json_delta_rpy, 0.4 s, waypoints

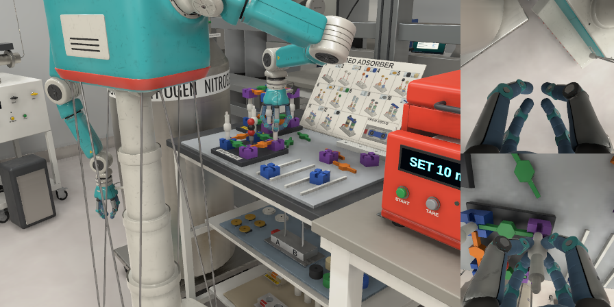R 364 -228 959, -1 3 -100, -77 -63 -1, 17, tips 0 -15 121, 16 0 121, 0 15 121, -15 0 121. L 82 341 592, 0 0 -100, 0 -100 0, 20, tips 0 17 123, 17 0 123, 0 -17 123, -17 0 123. Base. Camera -755 -1005 1361, 71 62 -34, 64 -76 -4

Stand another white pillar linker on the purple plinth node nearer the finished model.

{"right": {"position": {"x": -1.2, "y": -1.7, "z": 4.3}, "rotation": {"roll": -0.1, "pitch": 0.2, "yaw": -0.1}, "grip": 0.18, "thumb": {"thumb_x": 0.0, "thumb_y": -3.8, "thumb_z": 0.4}, "index": {"index_x": 3.7, "index_y": 0.0, "index_z": 0.4}, "middle": {"middle_x": 0.0, "middle_y": 3.5, "middle_z": 0.4}, "ring": {"ring_x": -3.5, "ring_y": 0.0, "ring_z": 0.5}}, "left": {"position": {"x": 0.2, "y": -0.3, "z": 0.0}, "thumb": {"thumb_x": 0.0, "thumb_y": 0.1, "thumb_z": 0.0}, "index": {"index_x": 0.3, "index_y": 0.0, "index_z": 0.1}, "middle": {"middle_x": 0.0, "middle_y": 0.1, "middle_z": 0.3}, "ring": {"ring_x": -0.3, "ring_y": 0.0, "ring_z": 0.1}}, "base": {"forward": -0.1, "left": 0.0, "turn_left": 0.0}}
